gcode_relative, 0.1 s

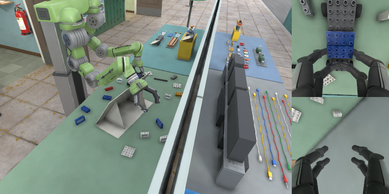R 563 -500 278, 63 -39 -67, 73 59 34, 60, tips 18 -38 146, 18 38 147, -18 38 147, -18 -38 147. L 411 178 52, 1 -1 -100, -97 25 -1, 56, tips 18 35 146, 18 -37 146, -18 -5 139, -18 5 139. Base. Camera 573 -1213 880, -4 79 -61, 100 9 5

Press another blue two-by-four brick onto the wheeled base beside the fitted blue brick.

T1 G91 G1 X0.0 Y0.0 Z0.0 A0.0 B0.0 C0.0 S59.9
T2 G91 G1 X1.5 Y-0.6 Z-0.5 A0.0 B0.0 C0.0 S41.5
